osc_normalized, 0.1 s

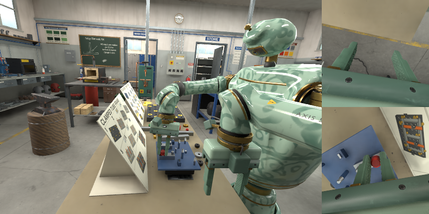R 484 48 934, 6 19 -98, 96 -26 0, 19. L 360 286 986, 0 1 -100, -100 1 0, 69. Base. Camera 547 562 1264, -9 -96 -27, -100 8 5

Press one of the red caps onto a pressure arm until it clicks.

[0.000, 0.000, 0.000, 0.000, 0.000, 0.000, 1.00, 0.000, 0.000, 0.000, 0.000, 0.000, 0.000, -0.26, 0.000, 0.000, 0.000]
